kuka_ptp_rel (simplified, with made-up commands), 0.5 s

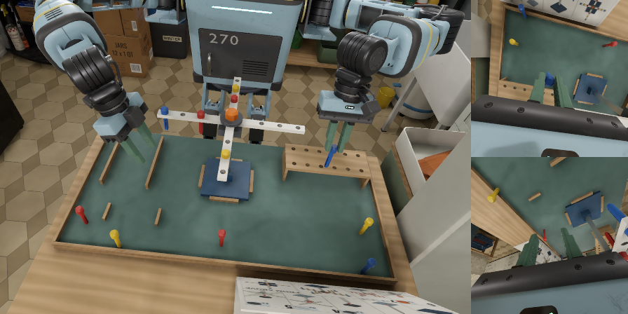R joints 127 37 -110 80 -58 67 140, 582 -181 1078, 8 38 -92, -97 24 2, 42. L joints 125 47 -95 100 -90 86 -127, 539 248 1113, 27 0 -96, -1 -100 0, 17. Torso joints 471. Base. Camera 1061 30 1630, -66 -1 -75, -8 99 7

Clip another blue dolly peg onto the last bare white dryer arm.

R: PTP_REL {A1 -9.77, A2 -1.41, A3 -2.71, A4 -16.01, A5 -1.40, A6 -14.25, A7 7.74}
L: PTP_REL {A1 8.72, A2 -5.82, A3 3.58, A4 4.71, A5 9.03, A6 6.70, A7 10.44}
L: GRIP(9.4)
